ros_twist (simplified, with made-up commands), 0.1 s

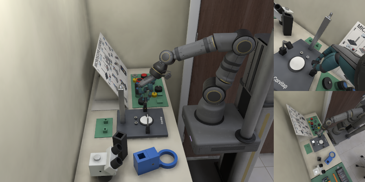R 391 15 933, 0 24 -97, 100 0 0, 5, tips 13 25 104, 13 49 106, 5 38 52. Base. Camera 469 915 1597, -4 -82 -57, -100 6 -2

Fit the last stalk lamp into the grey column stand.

twist: {linear: {x: 0.007, y: 0.008, z: -0.017}, angular: {x: 0.00, y: 0.00, z: 0.00}}
gripper: {position: 0.000}
thumb: {thumb_x: 0.000, thumb_y: 0.000, thumb_z: 0.000}
index: {index_x: 0.000, index_y: 0.000, index_z: 0.000}
middle: {middle_x: 0.000, middle_y: 0.000, middle_z: 0.000}
cmd_vel: {linear: {x: 0.000, y: 0.000}, angular: {z: 0.00}}
